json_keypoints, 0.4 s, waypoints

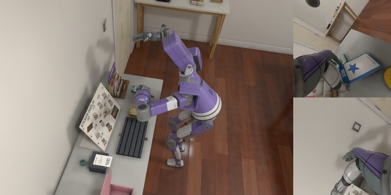R 458 -152 531, 58 81 6, 79 -54 -29, 96, tips 15 -12 123, 21 106 124, 4 106 125, -13 107 122. L 416 -15 74, 35 -2 -94, 1 100 -1, 44, tips 15 -7 124, 15 -88 125, 7 -44 67, -10 -41 60. Base. Camera 206 1378 1675, 7 -65 -76, -99 -16 5
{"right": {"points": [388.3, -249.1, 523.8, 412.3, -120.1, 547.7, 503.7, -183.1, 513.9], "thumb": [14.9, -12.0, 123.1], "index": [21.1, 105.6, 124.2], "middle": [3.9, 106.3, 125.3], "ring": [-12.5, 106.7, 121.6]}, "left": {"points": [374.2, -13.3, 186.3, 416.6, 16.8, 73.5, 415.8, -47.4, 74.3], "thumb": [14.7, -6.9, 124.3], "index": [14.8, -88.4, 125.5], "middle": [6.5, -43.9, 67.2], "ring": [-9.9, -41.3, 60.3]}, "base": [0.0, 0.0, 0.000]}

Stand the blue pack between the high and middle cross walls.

{"right": {"points": [388.3, -249.1, 523.7, 412.3, -120.2, 547.5, 503.7, -183.1, 513.7]}, "left": {"points": [388.0, -14.4, 263.5, 413.6, 8.6, 145.9, 412.9, -41.1, 146.5], "thumb": [14.7, -11.2, 124.3], "index": [14.9, -84.7, 125.6], "middle": [6.5, -43.9, 67.1]}, "base": [0.0, 0.1, 0.000]}
